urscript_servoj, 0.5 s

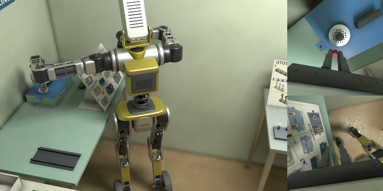R joints 85 8 -83 111 -92 97 -53, 301 40 1022, 0 0 -100, -40 -92 0, 26. L joints 88 102 -101 95 -90 76 12, 284 571 939, 1 0 -100, 33 -95 1, 16. Torso joints 463. Base. Camera -1438 293 2105, 78 -17 -61, -23 -97 -1
servoj([1.4900, 0.1369, -1.4567, 1.9449, -1.6068, 1.6945, -0.9265]) # right
rq_move(195) # right
servoj([1.5281, 1.7794, -1.7641, 1.6566, -1.5781, 1.3293, 0.2082]) # left
rq_move(217) # left
set_torso([0.463])
set_base([0.000, 0.000, 0.0000])

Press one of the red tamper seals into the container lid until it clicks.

servoj([1.4955, 1.8049, -1.7754, 1.5231, -1.5399, 1.2896, 0.0427]) # left
rq_move(254) # left
set_base([0.000, 0.000, 0.0002])
